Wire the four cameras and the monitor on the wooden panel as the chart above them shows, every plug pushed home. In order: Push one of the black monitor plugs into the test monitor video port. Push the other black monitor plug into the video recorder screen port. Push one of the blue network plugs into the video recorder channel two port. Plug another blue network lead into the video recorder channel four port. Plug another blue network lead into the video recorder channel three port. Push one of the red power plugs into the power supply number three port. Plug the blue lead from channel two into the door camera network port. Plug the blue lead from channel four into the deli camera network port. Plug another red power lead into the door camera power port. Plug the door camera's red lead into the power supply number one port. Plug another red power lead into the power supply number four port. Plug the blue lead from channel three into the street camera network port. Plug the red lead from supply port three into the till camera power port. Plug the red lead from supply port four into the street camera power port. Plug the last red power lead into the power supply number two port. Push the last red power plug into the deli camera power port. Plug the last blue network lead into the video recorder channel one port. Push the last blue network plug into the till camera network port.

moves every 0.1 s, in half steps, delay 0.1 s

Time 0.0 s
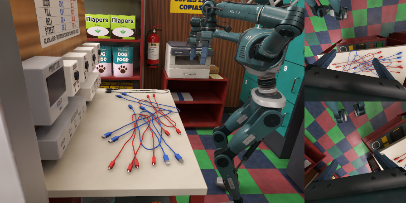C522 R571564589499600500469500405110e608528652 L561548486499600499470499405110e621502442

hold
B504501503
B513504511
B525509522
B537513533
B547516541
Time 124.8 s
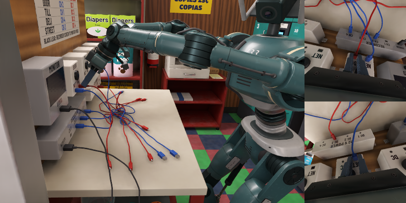C522 R436562501442581498503500400023e534519537 L439563433442582496505499400017e529521388

hold
hold
R503496499 L503496499
R507492500 L506492499
R518482502500502500500e512482511 L516484499500498500500
R530472506500508500500 L528476495500496500500
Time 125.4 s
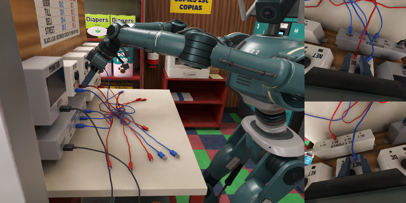C522 R437561501442581498503500400029e535519538 L440562433442582496505499400026e529520387

R544466513500522500500 L541468479500488500500
R553466522500536500497 L549464461500476500500
R547472523501552498500 L547470435499464502500
R535482519501562498500 L540478413499454502500
R526492511501566498500 L529488394499448502500
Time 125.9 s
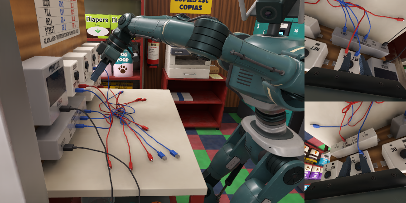C522 R449553505443581514476500403026e540511541 L451554425443581486522499402026e532512377

R522498503501568498500 L520496385499446502500
R524500497500570500500 L520500383499444502500
R530502492500568500500 L524502383497444501500
R536502486501568498500e479490435 L532502386497444501500
R542502481501568498500 L539502391496444502500
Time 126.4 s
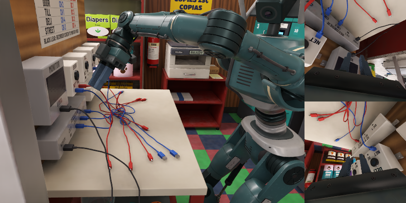C522 R456552506463582545422500437026e535507528 L458552394455579459567500426026e536508364

R550504474500566500500 L551506397496444502500
R559512468500568500500 L562512402497442501500e521494459
R564514459500568500500 L572516409496442499500
R564514452500568500500e492500448 L581516415496442499500e525496457
R564514442500568500500e494496445 L584518420496442499500e530490460
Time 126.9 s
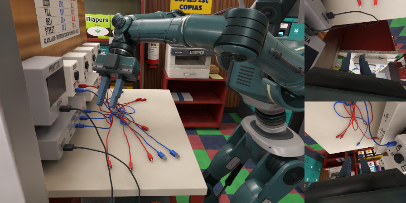C522 R471554498498582558400500497026e530507513 L473554366482577439596500472026e542508353

R561514435500568500500e496500446 L584520427497444498500e527494460
R553522434500564500500e496504446 L580526441497448498500
R544532433500562500500e496510446 L572536452498450499500
R529540440500552500500e492522456 L557542466498460499500
R516544448500542500500e488534465 L544542479498470499500
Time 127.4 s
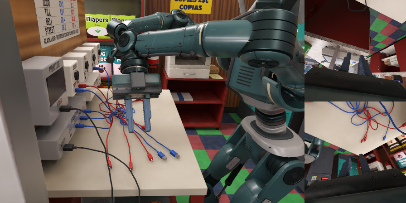C522 R487561479535582546420500560026e528509496 L497563346517575437596500526026e549510340

R507536466500530500500e491530474 L528532490498480499500
R502524480500516500500 L515520496498488499500
R501510491500506500500 L507508497
hold
hold
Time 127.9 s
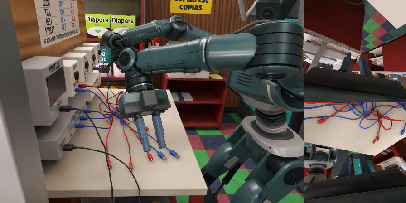C522 R488568472543582539433500575026e527514492 L503569344526574438592500539026e550512338

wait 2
B500499500
B500496500
B500491500
B500485500
B500480500
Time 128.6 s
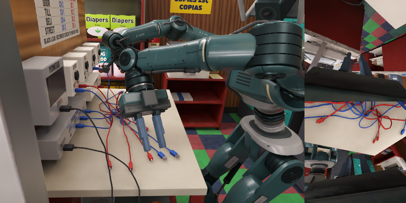C522 R488568473543582539433500574026e526514494 L502569346526574438592500539026e550512340

B500476500
B500472501
B499468501
B499466500
B500465500
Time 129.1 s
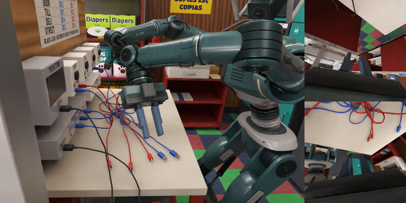C522 R488568487543582539433500574026e526514508 L502569360526574438592500539026e549512354

B500465501
B499465501
B499466500
B500468500
B500471500
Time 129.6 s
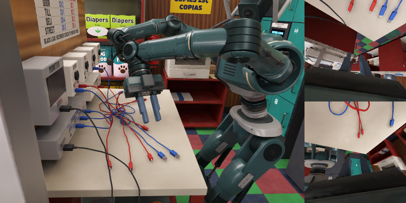C522 R487568507543582539433500574026e525514527 L502569379526574438592500539026e549512373

B500474500
B500479500
B500483500
B499488500
B499494501
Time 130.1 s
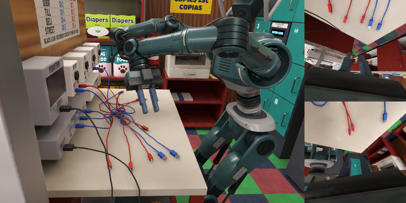C522 R486568520543582539433500574026e525514540 L501569393526574438592500539026e548512386

hold
hold
hold
hold
hold
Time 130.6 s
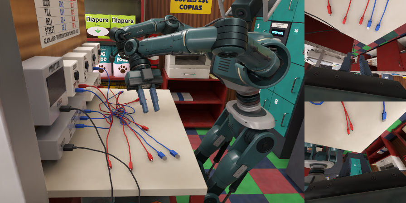C522 R487568521543582539433500574026e525514542 L501569394526574438592500539026e549512388

hold
R500506500 L500506500
R500514500 L500514500
R499530502 L499530502
R501546503 L499546502
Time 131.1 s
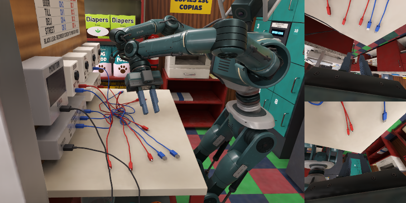C522 R487571522543582539433500574026e524516542 L501572394526574439592500539026e548514388

R501562503 L499562502
R499572502 L499572502
R500576500 L497574501
R502574501 L498574503
R502564501 L498566503
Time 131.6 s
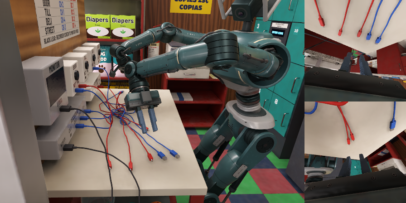C522 R487588522543581539433500574026e522523542 L501589394526574438592500539026e545521388

R499554502 L499554502
R499536502 L500536500
R500518500 L500518500
R500508500 L499506502
R500502500
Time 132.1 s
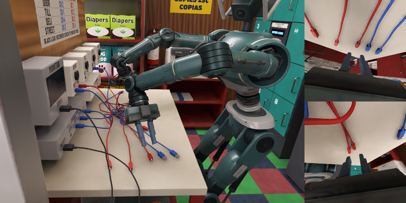C522 R486599522543582539433500574026e521530542 L501600394526574438592500539026e542527390

L500500500
hold
hold
R500508500500500500492 L501510498500506500500
R498518499500498500500 L502522497500510500500
R498522499500496500500 L505526496501512498500
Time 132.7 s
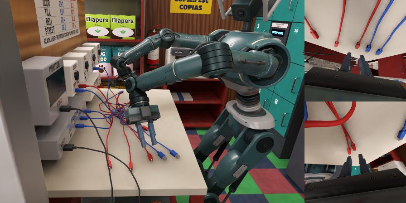C522 R486601522543582539432500574018e521532541 L501602394524574437594500535026e542528389

R498520499 L505528496500512500500
R498518499 L502530497
R498518499 L501530498
R500516500 L500526500
R500510500 L500516500
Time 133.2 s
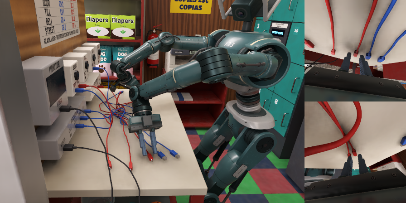C522 R486606522542582540432500573018e521535540 L502610393520574436595500530026e542531389

R500504500 L500510500
L500508500
Le498498503
hold
hold
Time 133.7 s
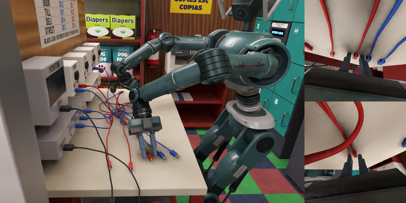C522 R486606522542582540432500573018e521536540 L502611393520574436595500530026e541531390

hold
R500502500
R500504500
R500506500
R498506499
R498506499
R500506500
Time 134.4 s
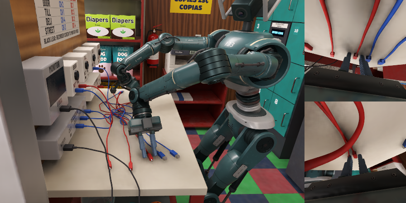C522 R486608522542582540432500573018e521537540 L502611393520574436595500530026e541531390

R500506500
R500506500
R498506499
R498506499
hold
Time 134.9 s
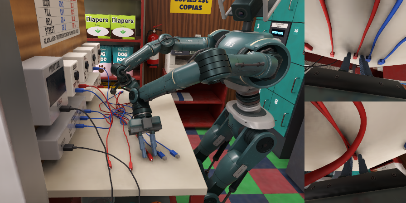C522 R486609522542582540432500573018e521538539 L502611393520574436595500530026e541531390

hold
hold
hold
R500500500500500500482 L500504500503500499474
hold
hold
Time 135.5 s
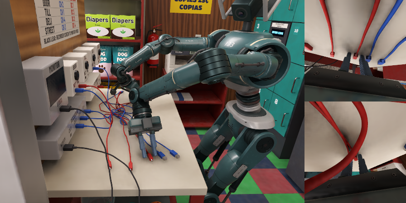C522 R486609522542582540432500573014e521538539 L501611393520574436595500530023e541531390

hold
hold
hold
hold
hold
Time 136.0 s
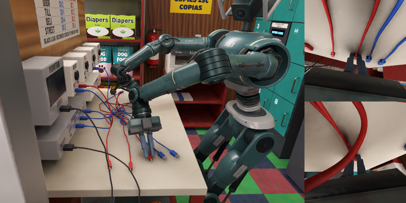C522 R486609522542582540432500573011e521538539 L501611393520575436595500530011e541531390

R500496500 L503500499
R500490500 L502492501500502500500
R500474500 L496470502500506500500
R500458500 L489446505500512500500
R500444500 L475426515500526500500
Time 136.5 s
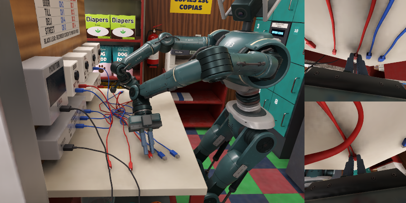C522 R486605522542582540432500573011e521536540 L501607394518575436596500527011e542530389

R500438500 L463412526500538500500
R499436502500498500500 L457404538500544500500
R499436504500496500500 L457406548499546502500e505444518
R495436514500486500500 L458408558499546502500
R492440526500474500500 L459410564500544500500
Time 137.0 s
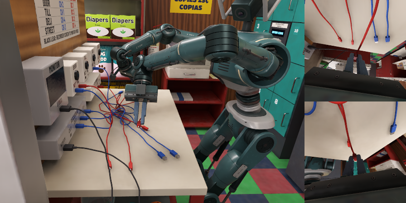C522 R486586524539582542428499569011e522523544 L489579406490575434599501485011e545513392

R483448539500460500500 L461410568500544500500
R473458550501448498500 L465412573500544500500
R464472556501444498500 L466420578500544500500
R454484556500440500500 L464434584499546502500
R447492556500438500500 L464464592499550502500
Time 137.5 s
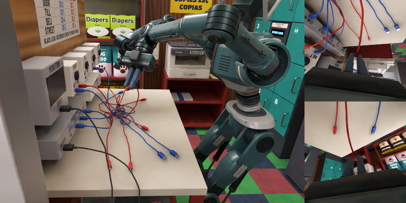C522 R478576537516582556404500528011e525512552 L479557427463574444584500445011e545503399

R443498551500438500500 L464496599500552500500
R443500544500440500500e507496546 L466522605500554500500e479504534
R443502536500440500500e505504552 L472536612502556501500e478510536
R446502529498440499500e506510555 L478542616503556499500
R451500522500438500500e509510557 L483546617503554499500
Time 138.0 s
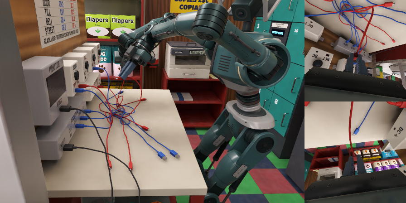C522 R464576548486582556403500475011e526511562 L471561453442574466550500413011e540504407

R455500515499438502500 L488550609502550501500
R461500507499440502500 L495552596502544501500
R467498502500440500500 L496556577503536499500
R472500498500438500500 L491558559503528499500
R478502492500440500500 L476546539502518501500
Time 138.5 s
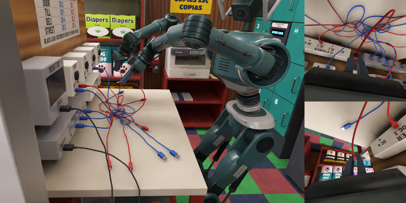C522 R453576550457582539433500426011e530512576 L468575479434575493511500401011e533511417

R484502489498440499500 L460532523500510500500
R484506484498440499500 L446520509500504500500
R486512481500440500500 L437514503
R489518480500448500500 L438510499
R492520483500456500500 L446506497
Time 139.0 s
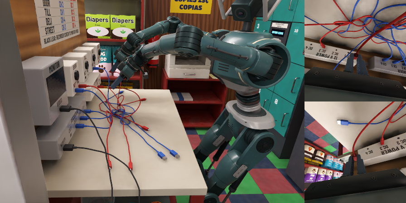C522 R448578547443582509484500401011e534515588 L455582484434575498504500400011e529519423

R496514488499470502500 L465504498
R499508494500484500500 L481502499
R499502497 L493500500
hold
L500500500
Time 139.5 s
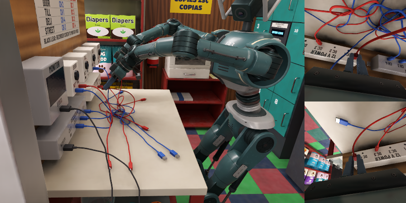C522 R447580544442582498504500400011e535519591 L448583483433575498504500400011e528523427

hold
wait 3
R495512489 L494512508
R489528480e486508481 L488526518
R483544471499500502500e477514470 L481542528
R480550469 L476546532499500502500
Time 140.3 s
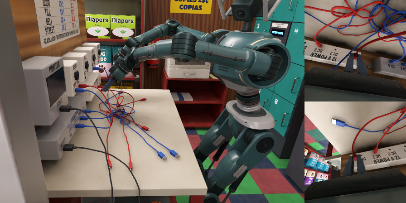C522 R445586540442581498503500400011e532520587 L445588487434575497504500400011e527527432

R474538477 L474536523
R470520487 L472518510
R475506495 L474506502
R480502498 L480502501
R486500500 L486500500
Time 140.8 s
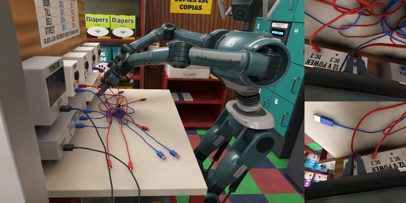C522 R439592537442581498503500400011e528525581 L439593490433574497504499400011e526533439

R490500500 L488500499
hold
hold
hold
R490498500 L487496501
R483500500 L481498499
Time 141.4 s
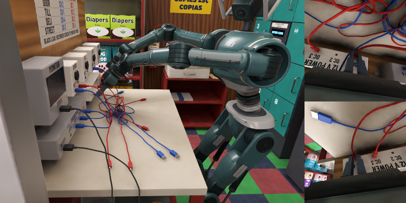C522 R437592537442582498503500400011e527526579 L438593490434575497504499400011e526535442

R478500500 L478498500
R477500501 L476498500
R478500500 L476498500
L480498501501500506500
hold
